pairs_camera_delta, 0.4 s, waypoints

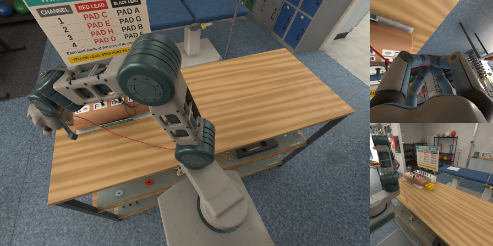R -477 -4 617, -59 25 76, -80 -22 -55, 12, tips 0 -17 157, 12 0 154, 0 14 155, -18 0 157. Base. Head -18 56. Camera 1526, 0 -56 -83

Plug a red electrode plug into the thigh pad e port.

position x=+11 y=-46 z=+14 rotation rx=+17.6 ry=+4.2 rz=-17.4 grip=-2 thumb thumb_x=+0 thumb_y=+2 thumb_z=-1 index index_x=+0 index_y=+0 index_z=+0 middle middle_x=+0 middle_y=+0 middle_z=+0 ring ring_x=+5 ring_y=+0 ring_z=-2 | base forward=+0 left=+0 turn_left=+0.0 | head pan=+0.1 tilt=+0.0
